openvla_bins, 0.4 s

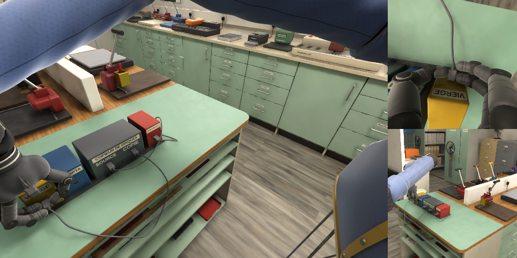R -380 204 496, -1 76 65, -61 52 -61, 14, tips 0 -19 158, 15 16 159, -15 19 160. Camera 512, 1 -80 -61

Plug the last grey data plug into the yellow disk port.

134 114 109 128 128 128 44 128 126 128 128 130 128 128 130 128
